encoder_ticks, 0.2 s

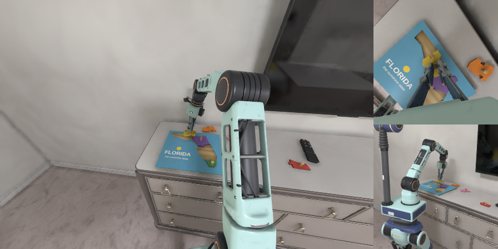R joints 12 35 12 77 2 62 -54, 633 1 88, 11 15 -98, 77 -64 -1, 14. Torso joints 347. Base. Camera 7 122 563, 81 -13 -57, -15 -99 0
2180,2449,2182,2921,2076,2757,1437,14,347,0,0,2048

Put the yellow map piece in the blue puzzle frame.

2178,2459,2189,2927,2075,2739,1422,0,347,0,0,2048
